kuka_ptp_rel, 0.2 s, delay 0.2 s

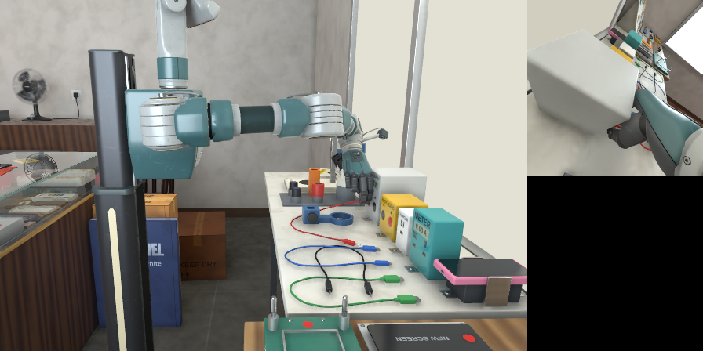R joints 93 -4 -102 64 -100 113 -21, 570 58 54, 9 0 -100, -3 -100 0, 15, tips 13 33 123, 23 63 125, 6 63 125, -10 42 56, -22 41 52. Torso joints 586. Base. Camera 232 -970 358, 5 97 -22, 100 -5 1

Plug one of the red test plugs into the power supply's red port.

PTP_REL {A1 0.70, A2 0.44, A3 0.48, A4 1.18, A5 0.55, A6 0.73, A7 0.54}
GRIP(22.1)
SET_thumb({thumb_x 0.2, thumb_y 11.6, thumb_z -1.4})
SET_index({index_x 0.5, index_y -4.6, index_z -0.5})
SET_middle({middle_x 0.1, middle_y -4.4, middle_z -0.6})
SET_ring({ring_x 0.0, ring_y -0.2, ring_z 3.4})
SET_little({little_x 0.7, little_y -2.2, little_z 4.1})
